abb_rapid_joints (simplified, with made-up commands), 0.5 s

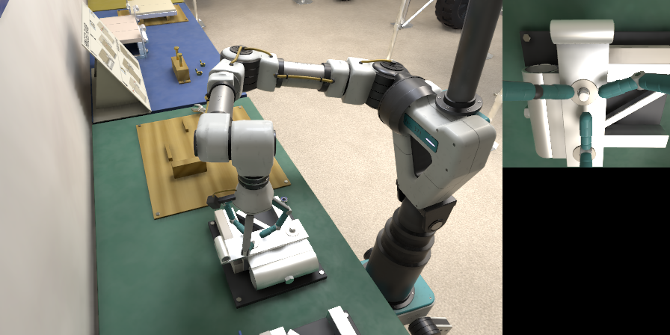R joints 108 20 -87 94 -83 95 10, 515 43 61, 0 0 -100, -45 -89 0, 31, tips 0 -22 168, 19 11 167, -19 11 167. Torso joints 211. Base. Camera 658 509 730, -21 -72 -66, -96 28 0
MoveAbsJ [107.7,20.3,-87.0,93.6,-83.2,94.9,10.4], v10, fine, tool0;
g_MoveTo 31.3;
Set_thumb [0.0,-21.8,167.7];
Set_index [19.4,10.9,167.2];
Set_middle [-19.3,10.9,167.2];
Set_torso [211.0];
Set_base [0.0,0.0,0.0];

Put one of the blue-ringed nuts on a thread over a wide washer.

MoveAbsJ [110.1,32.7,-81.4,110.3,-77.8,100.1,-3.5], v300, fine, tool0;
g_MoveTo 28.4;
Set_thumb [0.0,-19.9,166.8];
Set_index [17.7,10.0,167.8];
Set_middle [-17.9,10.7,167.2];
Set_base [0.1,0.0,0.0];
